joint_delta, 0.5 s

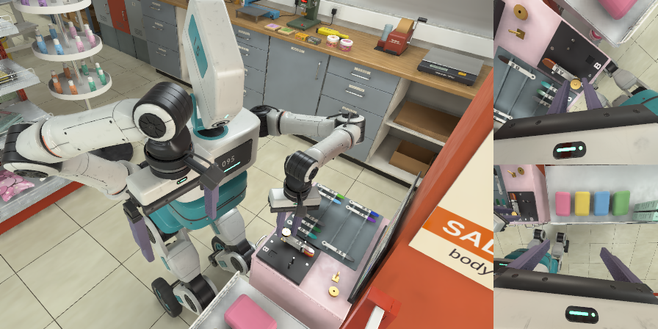R joints -9 143 46 82 -36 115 -148, 336 -285 307, 0 0 -100, 0 -100 0, 128. L joints 106 20 -83 105 -72 98 -130, 371 34 46, 0 0 -100, -60 -80 0, 33. Torso joints 215. Base. Camera 645 -452 785, -51 54 -67, 69 72 6

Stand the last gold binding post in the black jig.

L529494496433506514567500 B500500500
